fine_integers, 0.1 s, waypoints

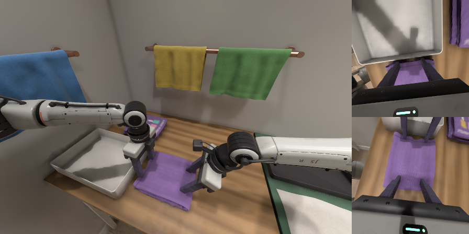R 392 14 806, 8 47 -88, 99 -16 0, 69. L 420 190 807, 1 3 -100, 99 -17 0, 74. Base. Head 10 35. Camera 156 16 1256, 81 14 -57, 18 -98 0
39213,1442,80572,-21150,-17958,-5388,6851,42041,18979,80741,-23829,-20152,-376,7429,0,0,0,1768,6110

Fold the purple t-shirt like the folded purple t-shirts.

39159,949,80265,-21161,-18123,-5191,6854,42110,19236,80617,-23762,-20089,-445,7429,-2,-3,2,1791,6101
